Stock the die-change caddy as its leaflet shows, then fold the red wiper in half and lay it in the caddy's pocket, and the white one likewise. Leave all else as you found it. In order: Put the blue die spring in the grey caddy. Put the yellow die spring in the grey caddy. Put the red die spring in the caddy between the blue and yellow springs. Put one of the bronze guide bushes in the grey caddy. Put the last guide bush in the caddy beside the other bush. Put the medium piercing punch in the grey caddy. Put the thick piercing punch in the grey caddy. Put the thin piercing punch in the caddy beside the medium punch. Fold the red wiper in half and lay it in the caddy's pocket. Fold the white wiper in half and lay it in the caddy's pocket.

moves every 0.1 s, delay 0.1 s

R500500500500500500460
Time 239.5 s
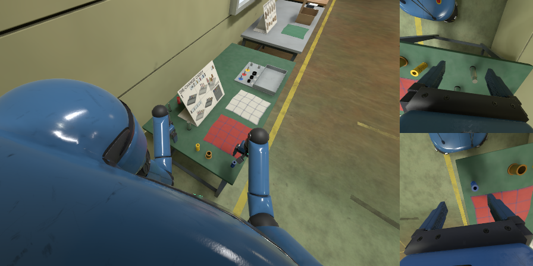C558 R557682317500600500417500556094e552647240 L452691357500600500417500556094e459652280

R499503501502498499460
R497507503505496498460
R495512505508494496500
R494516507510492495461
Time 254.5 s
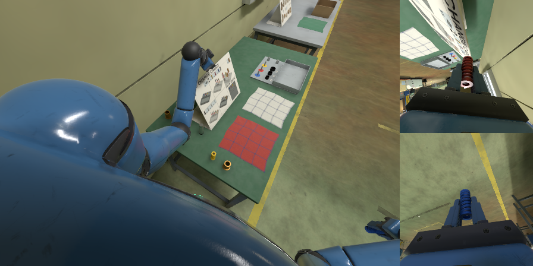C558 R671669239527594519445499583025e583646213 L517610420540562568443459571024e477630326

L542514471496505497500
L541521471493504499500
L538527472492504500500
L534533474492504500500
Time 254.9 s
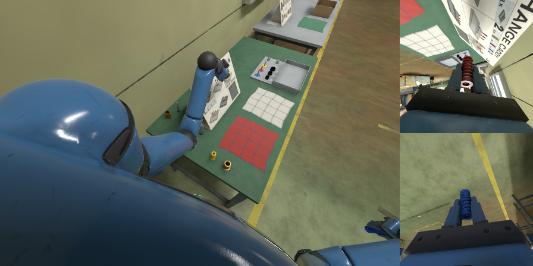C558 R671669239527594519445499583025e583647213 L535618407546565560446467577024e483633319

L529538476490502501500
L524543477489501503500
L521546479489500504500
L518545481490500504500
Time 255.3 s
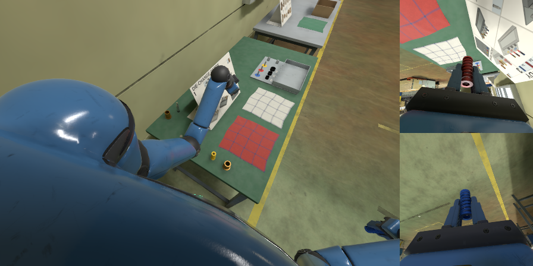C558 R671669239527594519445499583025e583647213 L548636396545575548449477583024e487637312

L514538484492500504500
L510528488494500503500
L505514493
L501504498
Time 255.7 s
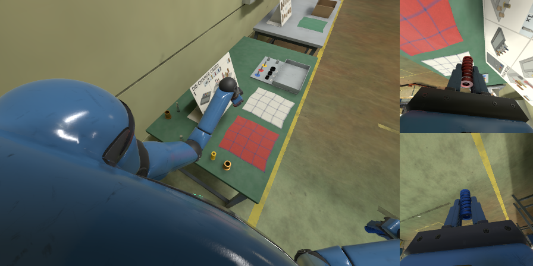C558 R671669239527594519445499583025e583647213 L553651390541582540450484585024e489638308

L499499500
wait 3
L499499500
hold
L499499500
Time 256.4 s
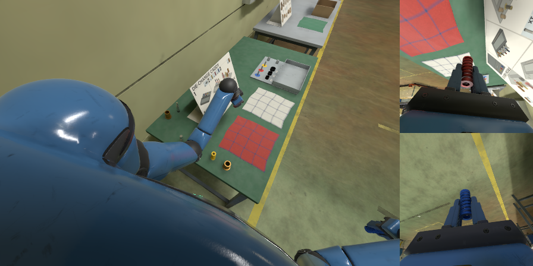C558 R671669239527594519445499583025e583647213 L553651390541582540450484585024e489638308

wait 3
B500498504
B499493511
B498486518
B498480525
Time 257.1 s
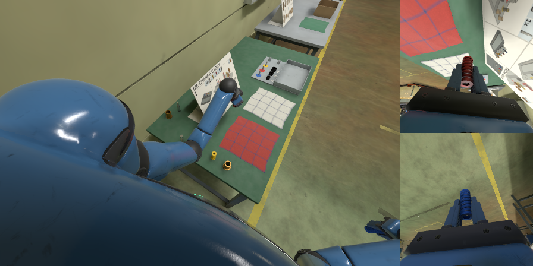C558 R671669239528594519445499583025e584647213 L553651390541582540450484585024e489638307

B498475532
B497470539
B496465545
B496461551
